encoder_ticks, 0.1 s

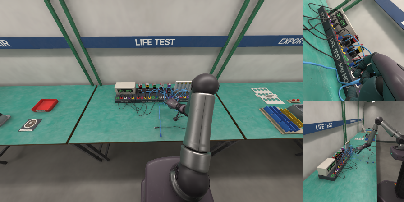R joints 15 54 -5 106 -62 -61 1, 610 -9 75, 56 14 -81, 51 72 47, 12, tips 17 28 106, 17 66 108, 6 44 74, -10 40 66, -21 39 59. Torso joints 699. Base. Camera 22 151 783, 67 -2 -74, -3 -100 0
2214,2658,1991,3250,1339,1357,2057,12,17,28,106,17,66,108,6,44,74,-10,40,66,-21,39,59,699,0,0,2048

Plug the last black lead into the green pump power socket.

2220,2672,1930,3222,1239,1336,2309,12,18,28,106,17,66,107,6,44,74,-10,41,66,-21,39,59,699,0,0,2048
